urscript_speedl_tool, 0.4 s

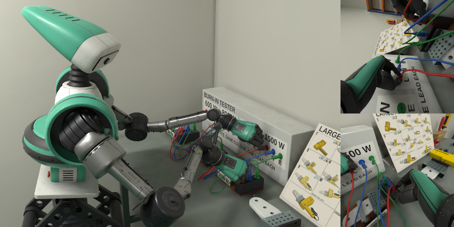R 246 681 1217, 31 78 54, 85 3 -52, 0, tips 14 36 124, 17 57 126, 7 45 63, -10 43 56, -22 42 51. L 344 636 1358, 73 67 17, -43 24 87, 0, tips 13 -37 124, 18 -56 126, 7 -45 63, -10 -43 56, -22 -42 51. Base. Camera 1559, -1 34 94, 100 2 0

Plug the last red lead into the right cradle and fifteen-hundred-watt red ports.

speedl(in_tool([0.008, 0.000, -0.006, -0.05, -0.15, 0.08]), a=5) # right
rq_move(250) # right
set_thumb([-0.008, -0.066, 0.026]) # right
set_index([-0.010, 0.069, 0.030]) # right
set_middle([0.000, 0.000, 0.000]) # right
set_ring([0.000, 0.000, 0.000]) # right
set_little([0.000, 0.000, 0.000]) # right
speedl(in_tool([-0.018, -0.004, 0.019, 0.00, 0.01, 0.27]), a=5) # left
rq_move(255) # left
set_thumb([0.005, -0.033, -0.025]) # left
set_index([0.006, 0.029, -0.023]) # left
set_middle([0.000, 0.000, 0.000]) # left
set_ring([0.000, 0.000, 0.000]) # left
set_little([0.000, 0.000, 0.000]) # left
set_base([0.000, 0.000, 0.000])
